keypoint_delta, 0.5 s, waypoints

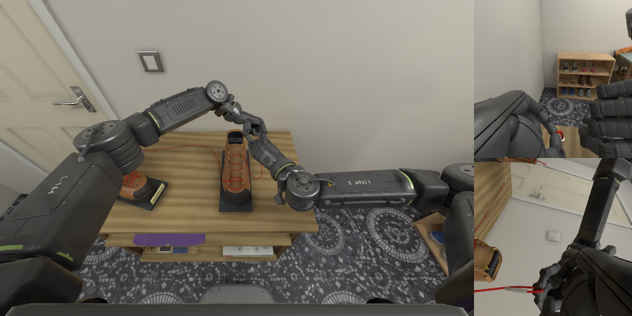R 80 392 375, 17 39 91, -89 -33 31, 6, tips 14 26 91, 15 53 92, 6 36 62, -9 34 56, -18 32 50. L 70 409 403, 27 77 -57, -90 -1 -44, 0, tips 15 -33 91, 16 -43 92, 5 -38 54, -8 -35 48, -18 -35 44. Base. Head 0 50. Camera 713, 0 77 64, 100 0 0

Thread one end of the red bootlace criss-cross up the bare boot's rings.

R484549494507448516494462511t500500500i500500500m500500500r500501499l500500500 L529476479430534547433538539t500494497i501506497m500500500r500501500l501501501 B501500500 E500500
